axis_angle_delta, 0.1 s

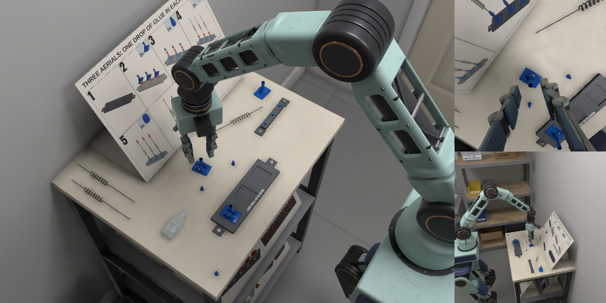R 547 48 77, 0 1 -100, -57 -82 -1, 36. Base. Camera 111 557 1084, 32 -45 -83, -82 -57 0

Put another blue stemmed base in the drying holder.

position: -0.1 -0.1 -2.1; rotation: 0.00 0.06 -1.00 1.5; gripper: 2.6
base: 0.0 0.0 0.0
